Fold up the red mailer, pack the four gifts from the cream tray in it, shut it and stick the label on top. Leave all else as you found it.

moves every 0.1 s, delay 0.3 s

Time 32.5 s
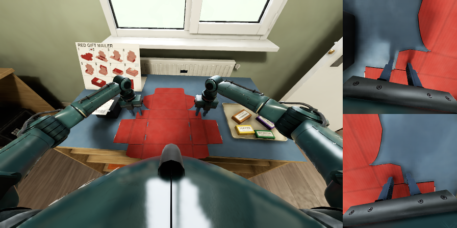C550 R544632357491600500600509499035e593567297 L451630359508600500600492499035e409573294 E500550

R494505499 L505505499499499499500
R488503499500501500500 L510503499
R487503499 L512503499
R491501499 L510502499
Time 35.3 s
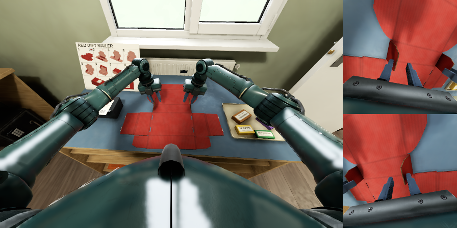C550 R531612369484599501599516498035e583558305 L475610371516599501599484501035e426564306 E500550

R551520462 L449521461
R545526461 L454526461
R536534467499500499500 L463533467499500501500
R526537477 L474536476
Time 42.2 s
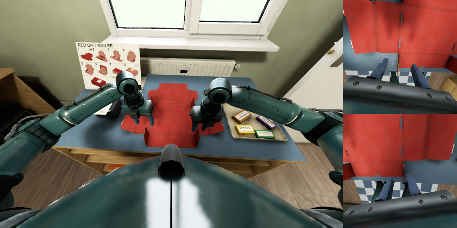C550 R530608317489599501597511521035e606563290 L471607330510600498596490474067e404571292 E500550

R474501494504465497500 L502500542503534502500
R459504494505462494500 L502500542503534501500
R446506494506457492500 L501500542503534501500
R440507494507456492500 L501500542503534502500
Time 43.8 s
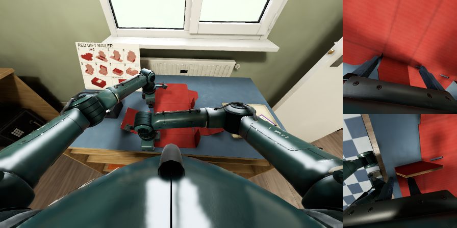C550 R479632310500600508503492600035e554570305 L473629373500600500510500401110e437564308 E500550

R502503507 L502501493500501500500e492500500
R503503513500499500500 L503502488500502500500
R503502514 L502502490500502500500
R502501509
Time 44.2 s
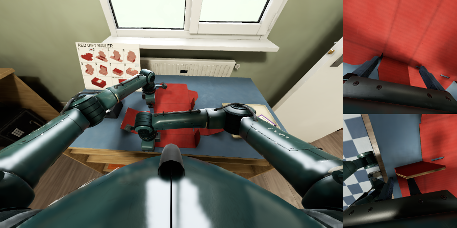C550 R479632310500600508503492600035e554570305 L473629373500600500510500401110e437564308 E500550

R502493509504501499500e501491504 L501501496
R502484510506501500500
R501479512507501500507
R501481512508501500500
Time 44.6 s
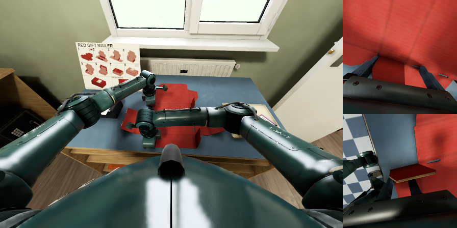C550 R480631312500600507501493600038e554568305 L473629370500600502508502400110e432564307 E500550

R501491502508501500500 L502502498
R501504492508501500500 L502502501
R501515489505501500500
R500518493503501500500
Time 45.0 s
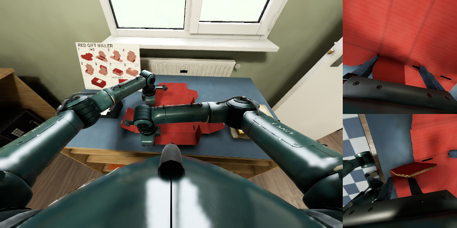C550 R480625313500599514501486599038e554565307 L473629371500600502509502400110e432564307 E500550

R500512505 L500500497
R500502514500500500500 L500500494
R500488515498500500500
R500478514497500501500 L500501498
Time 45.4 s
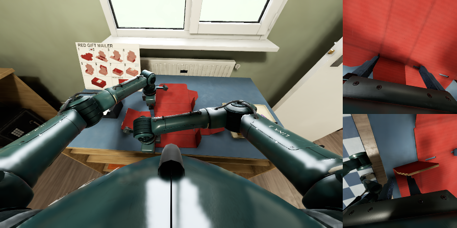C550 R480631311501598521502479598035e554568306 L474629371500600500508500400110e434564307 E500550

R500478514492499506500 L500500500
R500483516488498511489 L500500501
R498489516487498518500 L500500503
R496494515489499524487 L500500503
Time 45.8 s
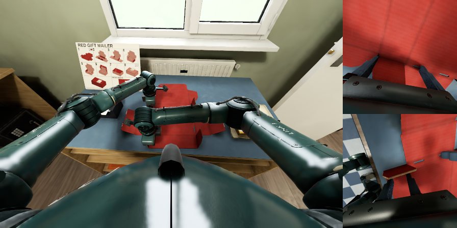C550 R480624318497599514502486599035e556565307 L474629369500600500508500400110e433565307 E500550

R496498516496499526500 L500500503
R496499516503499524482e532515488 L501500503
R497500508502500515500
R499500499499500505500
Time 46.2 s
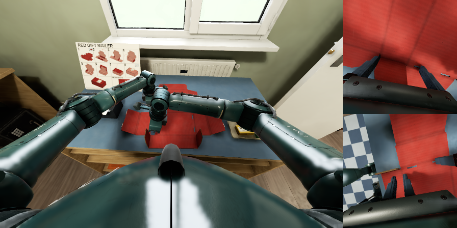C550 R478620325465594500502500600018e570570304 L473629371500600500508500400110e434564307 E500550

R499500497498500501500
hold
R500502500
R500504500
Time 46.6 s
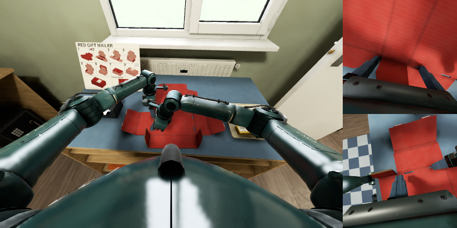C550 R478620326453588501502500600000e575572302 L474629371500600500508500400110e435564307 E500550

hold
hold
hold
R505503484502499491535 L501499501500498500500
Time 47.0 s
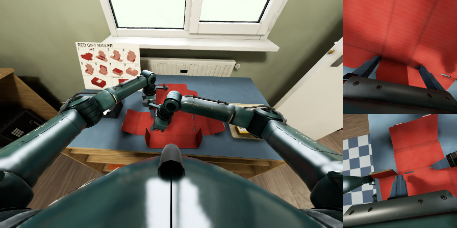C550 R478621326453588501502500600000e575572302 L474629371500600500508500400110e434564307 E500550

R511506469504499483500 L502498503500497500500
R513507463506499480500 L502498502
R512508466505498479500
R506513476503499478500
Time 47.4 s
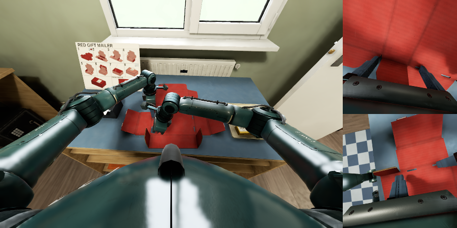C550 R479622321461592502501498600004e574572302 L474629371500600500510500400110e435564307 E500550

R501518487502501478500
R500516495501501486500
R500512500501500495500
R500507501
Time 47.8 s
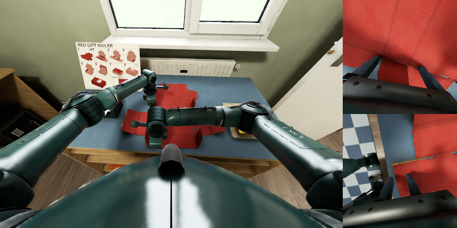C550 R483627309491599508498492600035e565569305 L474629372500600500511500401110e436564308 E500550

hold
hold
hold
R500502507 L500501493
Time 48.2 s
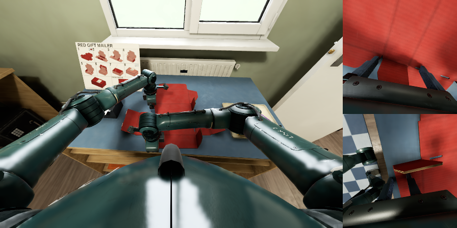C550 R483631309500600509497491600035e558570305 L474629372500600500511500401110e436564308 E500550

R500504514 L500502487
R499502512 L500502489
R500501510 L501501494
R500493511504501500500 L502501494
R500484513506501500500
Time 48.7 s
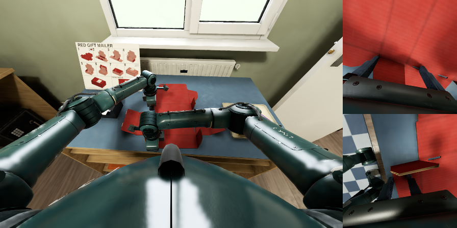C550 R483632311500600507497493600038e557570305 L474629369500600502511502401110e431565307 E500550

R500478515508500501500 L503502493
R500480514508501501505 L503502493
R501492504509501501500 L504502496
R500505493509501501500e500500500 L503502498
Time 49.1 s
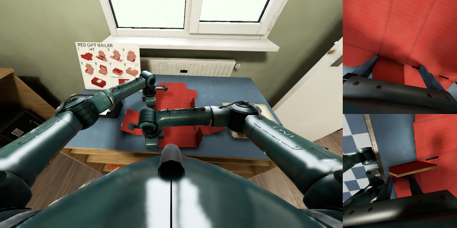C550 R483628312500600509497491600040e558567306 L473628369500600503512503401110e431565306 E500550

R500515491507500501500 L503502499
R500517495
R500512504501500500500 L500500497
R500502514 L500500494
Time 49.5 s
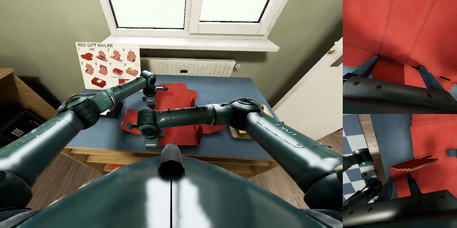C550 R483627310499598519498481598035e558567306 L474629369500600501511501401110e433565307 E500550

R499488515499500500500 L500500495
R500478515497500500500
R499477514492499505500 L500500500
R499483515487499511489 L500500502
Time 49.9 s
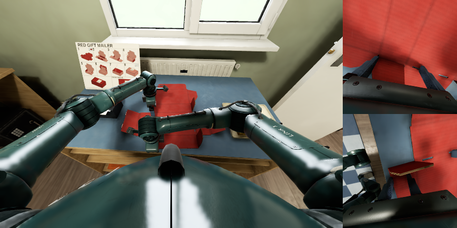C550 R483630312499598520497479598035e558568306 L474629368500600501511501401110e431565306 E500550

R497490516486498518500 L500500503
R495495515488498523483 L500500503
R494498516495499525500 L500500503
R495499516502499524482 L501500503
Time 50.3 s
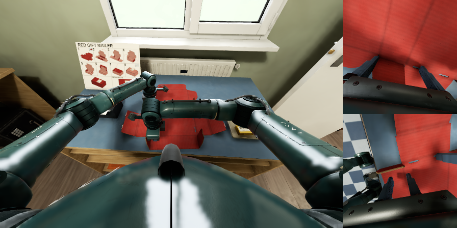C550 R482621320488599506498493600030e565566307 L474629368500600500511500401110e432565306 E500550

R497499508502500515500
R499499499498500505500
R499500496
hold
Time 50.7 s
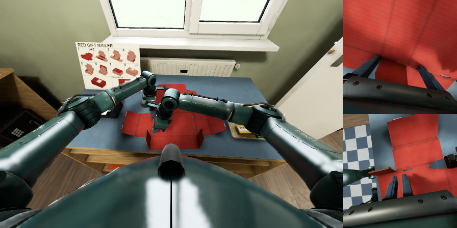C550 R480620326457590500497498600009e575571302 L474629369500600500511500401110e433565307 E500550

R501502500
R501504500
hold
hold
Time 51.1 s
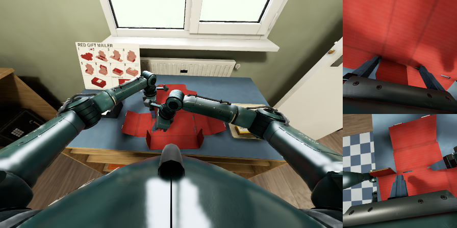C550 R480620325453588499497500600000e576572301 L474629369500600500511500401110e433565307 E500550

hold
R504499491507501491540 L500499497500498500500
R508497481514502482540 L499499493500497500500
R509498474515502480540 L499499491500497500500
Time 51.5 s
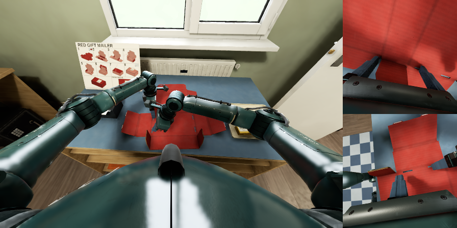C550 R480621325453588499497500600000e576573301 L474629369500600500511500401110e433565307 E500550

R510501471514501482533 L500500491500497500500
R511504468513500485500 L500501491499497500500
R511507467512499486500 L500500490499497500500
R508513476508500488500 L500500490500497500500
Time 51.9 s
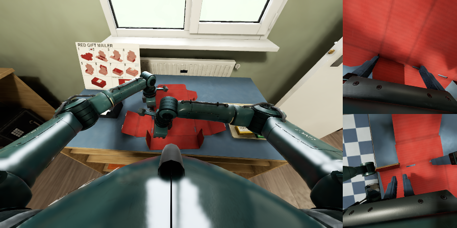C550 R483620318472595513497485599021e573569304 L474629367500600501514501401110e430566306 E500550

R503517487504501491500e481503500 L500500491500497500500
R501513496501501494500
hold
hold
